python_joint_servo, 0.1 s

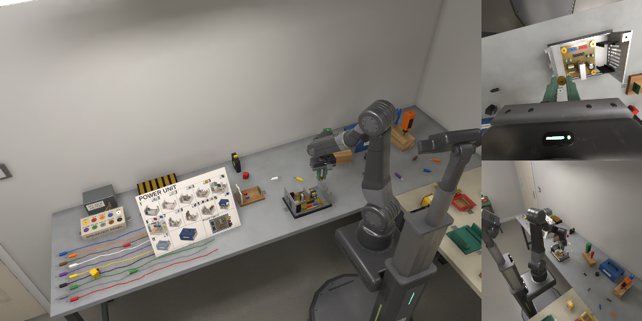R joints -25 19 111 0 50 32, 390 84 161, 0 0 -100, 12 99 0, 17. Torso joints 503. Base. Camera -724 793 1470, 71 -20 -67, -34 -94 -8
arm.servo_j([-0.442, 0.332, 1.944, -0.001, 0.868, 0.564])
arm.gripper.move(0.017)
torso.move(0.503)
base.move(0.000, 0.000, 0.000)

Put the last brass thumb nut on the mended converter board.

arm.servo_j([-0.439, 0.351, 1.923, -0.003, 0.870, 0.126])
arm.gripper.move(0.000)
